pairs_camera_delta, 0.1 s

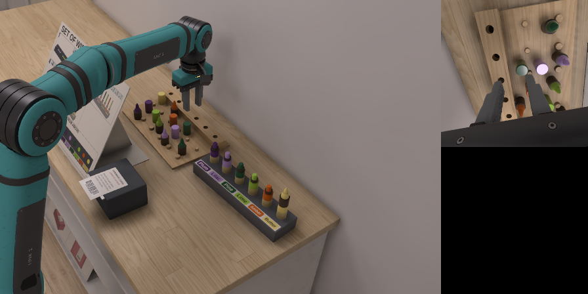R -83 -126 1452, -5 76 65, -77 38 -51, 33. Base. Camera 971, 5 -76 -65

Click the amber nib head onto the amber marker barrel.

position x=-41 y=-30 z=+52 rotation rx=+0.3 ry=-0.2 rz=+0.1 | base forward=+0 left=+0 turn_left=+0.0
